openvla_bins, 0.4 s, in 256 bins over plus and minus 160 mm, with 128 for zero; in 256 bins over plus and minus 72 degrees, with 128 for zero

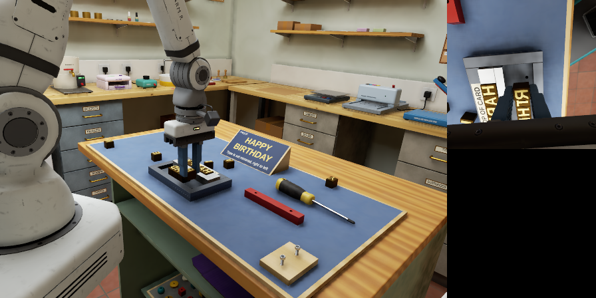R -80 48 745, -4 94 33, -75 19 -64, 25. Base. Camera 360, 5 -94 -33

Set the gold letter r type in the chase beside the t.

126 137 132 128 128 128 44 128 128 128
